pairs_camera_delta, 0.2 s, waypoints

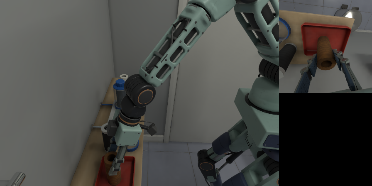R -90 229 573, -32 85 43, 30 52 -80, 48. Base. Camera 611, 0 -84 -55

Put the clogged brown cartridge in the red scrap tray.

position x=+0 y=+2 z=+0 rotation rx=-0.2 ry=+0.5 rz=+0.2 grip=+15 | base forward=+0 left=+0 turn_left=+0.0
